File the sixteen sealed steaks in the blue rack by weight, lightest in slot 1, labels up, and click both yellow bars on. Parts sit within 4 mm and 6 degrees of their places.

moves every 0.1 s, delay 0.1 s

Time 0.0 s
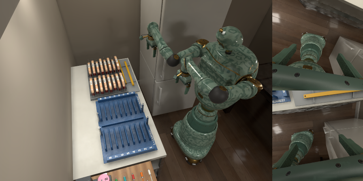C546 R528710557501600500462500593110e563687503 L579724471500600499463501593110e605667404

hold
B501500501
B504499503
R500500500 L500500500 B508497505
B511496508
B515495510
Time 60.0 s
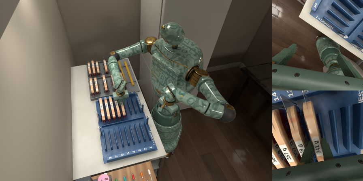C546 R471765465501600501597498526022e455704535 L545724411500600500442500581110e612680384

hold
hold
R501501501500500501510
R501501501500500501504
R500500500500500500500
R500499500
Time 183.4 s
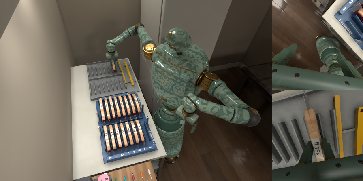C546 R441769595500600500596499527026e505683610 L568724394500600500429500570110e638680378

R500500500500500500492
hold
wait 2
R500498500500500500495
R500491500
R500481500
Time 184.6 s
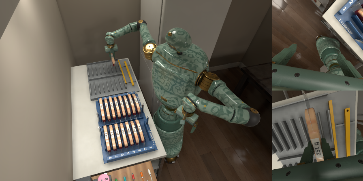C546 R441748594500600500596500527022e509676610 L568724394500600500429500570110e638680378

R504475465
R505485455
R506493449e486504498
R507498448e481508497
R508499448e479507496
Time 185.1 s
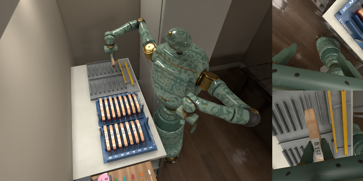C546 R445738572500600501596499527022e506672609 L568724394500600500429500570110e638680378

R509499448e475508494
R510499449e471511492
R511500448
R512500449
R513499449
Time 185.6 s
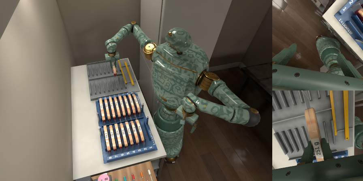C546 R451738543501600501596499527022e491677604 L568724394500600500429500570110e638680378

R514499449
R515499449
R516499450
R517499451
R518499451
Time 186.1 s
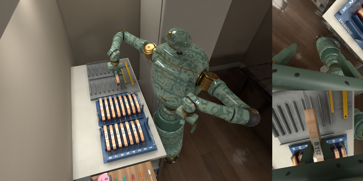C546 R460738515501600501596499527022e469686589 L568724394500600500429500570110e638680378

R518499451500501500500
R519499451e470519444
R520499451499500500500e476513443
R521499452
R522500453
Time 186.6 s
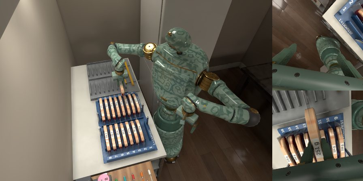C546 R471738488501600501597499526022e451698558 L568724394500600500429501570110e638680378

R523499452
R524499453
R524499454
R524499454e505497447
R525499454
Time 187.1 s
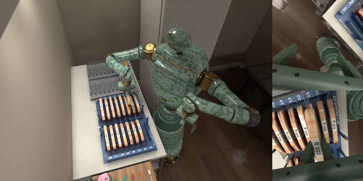C546 R484739462501600501597499526022e449702525 L568724393500600500429501570110e638680378

R526499455
R526499455
R527499455e519493455
R527500456e522492457
R527500456
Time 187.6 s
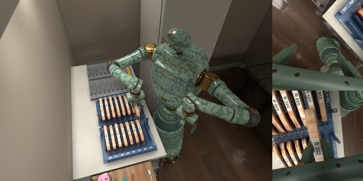C546 R499739437500600501597499526022e458699497 L568724393500600500429501570110e638680378

R527501457
R525508460
R523517464
R515527476
R506532489
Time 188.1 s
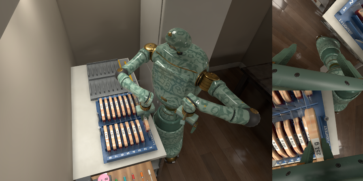C546 R514744415500600501597499526022e474698476 L568724393500600500429500570110e638680378

R501527497e503514500
R499518500e500508502
R499508500
hold
hold
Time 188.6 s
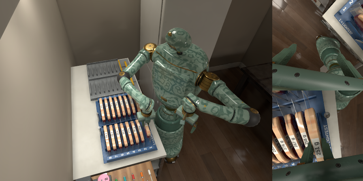C546 R515755414501600500597499526022e477705475 L568724393500600500429500570110e638680378

hold
hold
R500507501
R500517501
R500526501
R500529501
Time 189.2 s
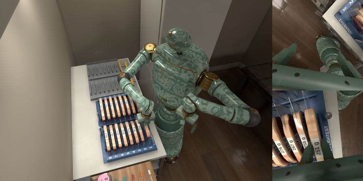C546 R515761414501600500597499526022e477707476 L568724393500600500429500570110e638680378

R500522501
R501513500
R501506500
hold
hold
